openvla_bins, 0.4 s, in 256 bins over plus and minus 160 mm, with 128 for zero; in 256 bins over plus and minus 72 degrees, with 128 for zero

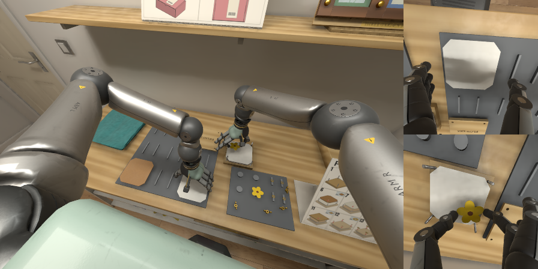R 172 54 761, 0 66 75, -100 6 -4, 47, tips 0 -34 144, 23 95 135, 0 31 146, -23 95 136. L -36 201 646, 1 65 76, -97 -19 17, 126, tips 0 81 141, 23 -80 143, 0 -80 144, -23 -79 143. Base. Head 19 49. Camera 691, 0 -66 -75

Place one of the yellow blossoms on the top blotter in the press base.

128 130 129 127 128 128 65 128 128 128 128 128 128 128 128 128 128 128 128 128 128 128 128 128 128 255 128 128 128 128 128 128 128 128 128 128 128 128 128 128 128 128 128
